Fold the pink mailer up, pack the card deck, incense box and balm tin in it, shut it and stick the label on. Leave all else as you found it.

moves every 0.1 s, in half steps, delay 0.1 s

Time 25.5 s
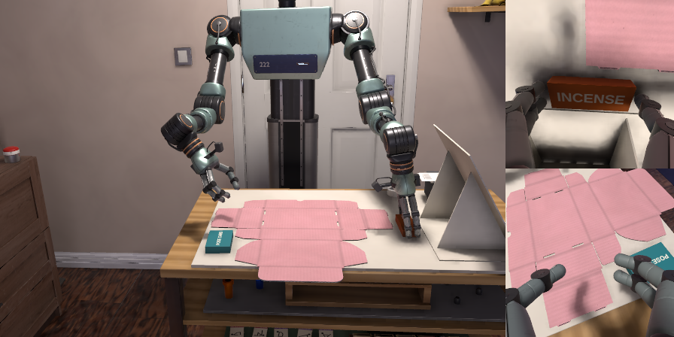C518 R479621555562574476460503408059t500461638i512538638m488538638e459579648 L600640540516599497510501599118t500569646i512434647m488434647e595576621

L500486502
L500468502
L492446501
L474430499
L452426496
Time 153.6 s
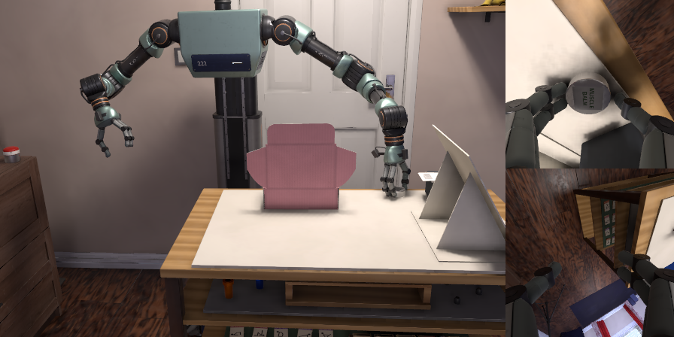C518 R379608637535588467589458482074t500454646i512545647m488545647e349567735 L612641603510599487575501566061t500541646i512463647m488463647e595560686

Lt500495500i500505500m500505500
Lt500495500i500505500m500505500
Lt500494500i500505500m500506500
Lt500499500i500501500m500506500
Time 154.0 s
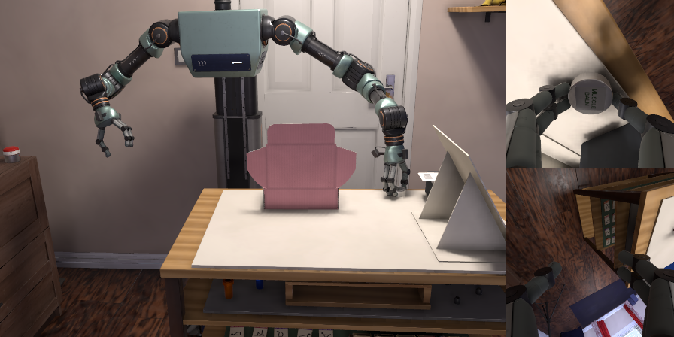C518 R379608637535588467589458482074t500454646i512545647m488545647e349567735 L612641603510599487575501566051t500536646i512467647m488468647e595560686

Lt500500499m500506499
Lt500497499i500503499m500502499
Lt500491498i500505499m500503499
Lt500487498i500508499m500505499
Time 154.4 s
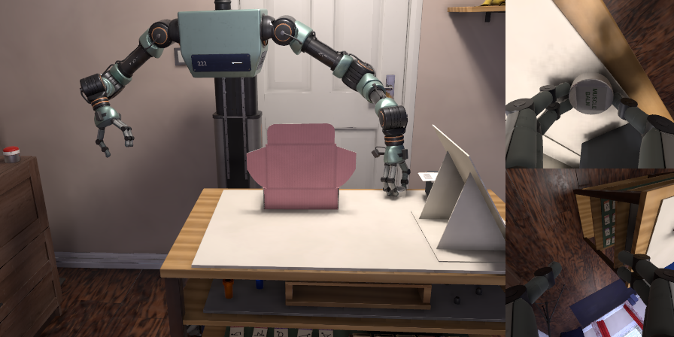C518 R379608637535588467589458482074t500454646i512545647m488545647e349567735 L612641603510599487575501566049t500536646i512468647m488471647e595560686

Lt500487497i500508498m500507498
L500494502i500509498
L500472502t500489498m500508498
L496446502500502500500
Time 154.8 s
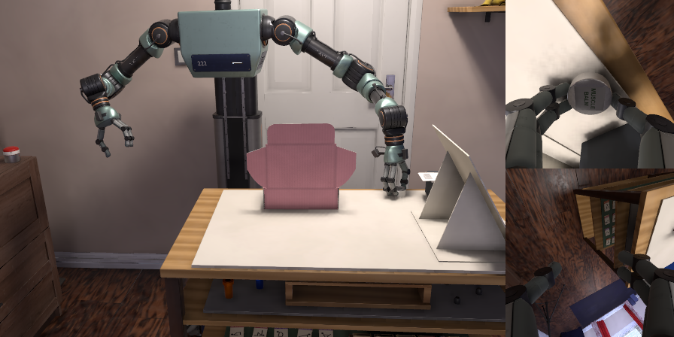C518 R379608637535588467589458482074t500454646i512545647m488545647e349567735 L612640603509599487575501566047t500533645i512468647m488471646e595560686

L476432499500512500500t500490498
L450434500500524500500
L424442499500536500500
L410448497500542500500
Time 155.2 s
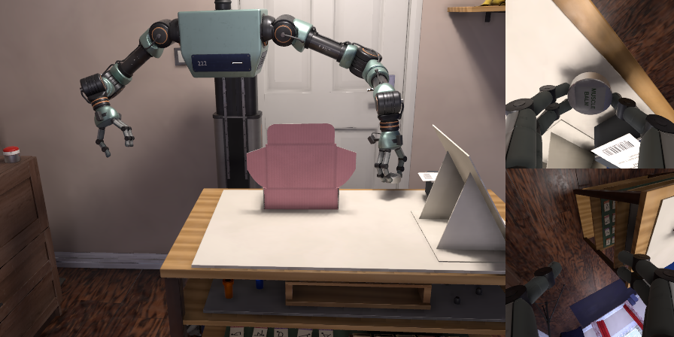C518 R379608637535588467589458482074t500454646i512545647m488545647e349567735 L606628602508599486582501557047t500534645i512468647m488471646e601548687

L402450496502546502500
L404454497502546502500
L402458494500544502500
L398464492500540500500
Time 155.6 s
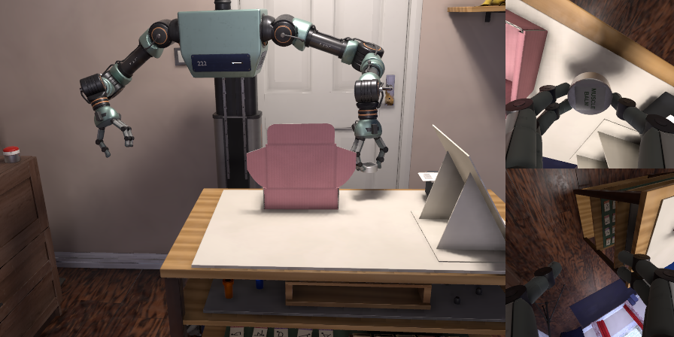C518 R379608637535588467589458482074t500454646i512545647m488545647e349567735 L585618601503599485596501527047t500534645i512468647m488471646e603544686

L396476490500534500500
L395488485500528500500
L395498483500520500500
L393506481500514500500
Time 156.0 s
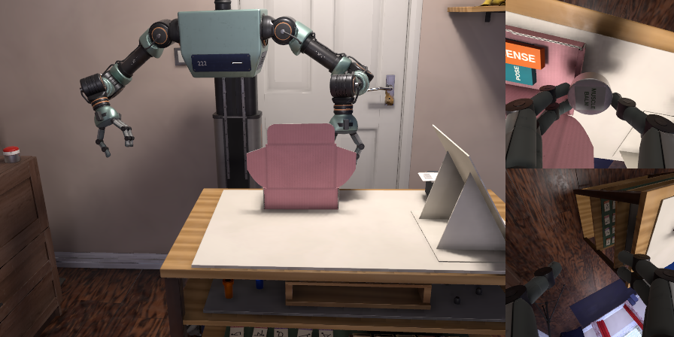C518 R379608637535588467589458482074t500454646i512545647m488545647e349567735 L564614598500599485600501504047t500534645i512468647m488471646e593562683

L395512481500512500500
L395514481500512500500
L397516482498510500500
L405514485498508500500
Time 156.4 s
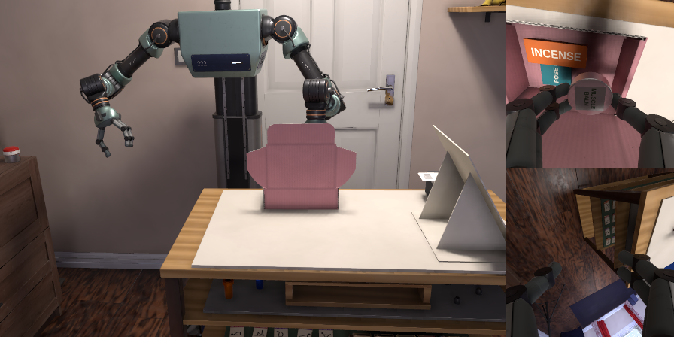C518 R379608637535588467589458482074t500454646i512545647m488545647e349567735 L542617594498599485600501495047t500534645i512468647m488471646e567583676

L421512489500508502500
L445508491500506500500
L470504494
hold
